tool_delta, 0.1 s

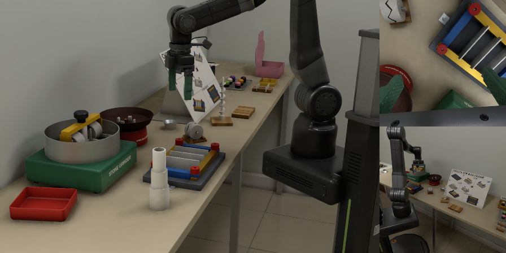R -25 423 1576, 0 100 0, 41 0 -91, 110. Base. Camera 639, 0 32 95, 100 -1 0

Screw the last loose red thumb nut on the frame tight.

done
